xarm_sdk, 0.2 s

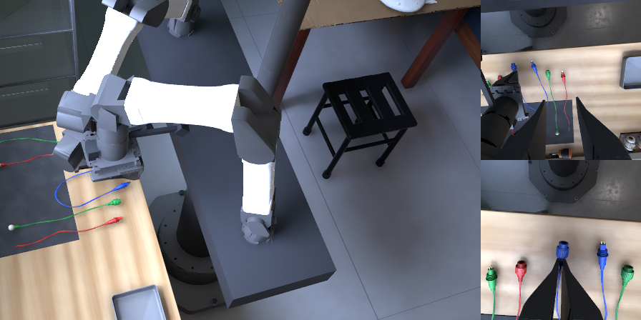R 313 13 764, -7 -2 -100, 2 100 -2, 5. L 301 142 961, 1 2 -100, -2 100 2, 39. Camera 488 735 2040, -32 -44 -84, -93 32 18
right.set_servo_cartesian([313.5, 12.9, 764.3, -179.0, -3.9, 178.6])
right.set_gripper_position(53)
left.set_servo_cartesian([300.6, 142.3, 961.1, 179.0, 0.4, -178.7])
left.set_gripper_position(442)

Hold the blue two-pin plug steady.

right.set_servo_cartesian([314.0, 8.2, 767.4, -180.3, -6.4, 171.4])
right.set_gripper_position(0)
left.set_servo_cartesian([304.5, 129.6, 938.6, 179.1, -0.7, -176.8])
left.set_gripper_position(446)
